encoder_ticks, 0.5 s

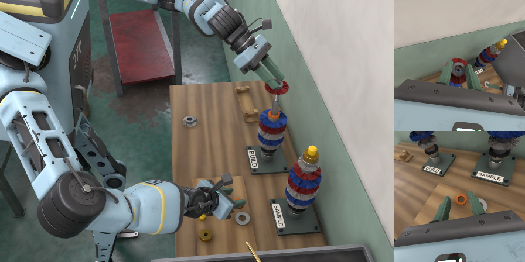R joints 66 59 -98 90 41 -2 -151, 509 -284 62, 62 49 -61, 62 -78 0, 42. L joints 84 7 -74 77 39 -58 -138, 624 -86 321, 67 -41 -62, -51 -86 1, 31. Torso joints 508. Base. Camera 412 -938 971, -1 71 -70, 100 -1 -2
2804,2715,928,3075,2518,2023,326,42,3002,2131,1211,2928,2497,1384,477,31,508,0,0,2048

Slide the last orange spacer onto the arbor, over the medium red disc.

2784,2677,937,3026,2509,2037,329,42,2960,2120,1188,2891,2459,1444,476,0,508,0,0,2048
